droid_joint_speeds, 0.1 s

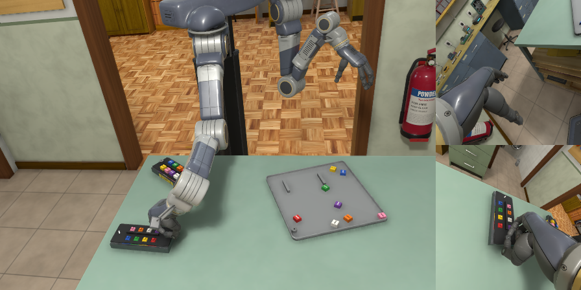R joints 51 53 3 43 -38 -112 110, 288 -659 26, -1 0 -100, -99 -13 1, 3, tips 18 34 106, 18 59 108, 7 45 62, -10 42 56, -22 42 51. L joints -23 12 26 138 -3 -111 -6, 371 200 138, 0 0 -100, -100 0 0, 96, tips 15 12 123, 21 -106 124, 4 -106 125, -13 -107 122, -28 -104 102. Torso joints 558. Base. Camera 940 -1014 775, -62 56 -55, 72 68 -12

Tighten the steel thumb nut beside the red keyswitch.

[-0.01, 0.00, 0.00, 0.00, 0.00, 0.01, 0.03, 1.00, 0.000, 0.000, 0.000, 0.000, 0.000, 0.000, 0.000, 0.000, 0.000, 0.000, 0.000, 0.000, 0.000, 0.000, 0.000, 0.00, 0.00, 0.00, 0.00, 0.00, 0.00, 0.00, 0.00, 0.000, 0.000, 0.000, 0.000, 0.000, 0.000, 0.000, 0.000, 0.000, 0.000, 0.000, 0.000, 0.000, 0.000, 0.000, 0.000, 0.000, 0.000, 0.00]
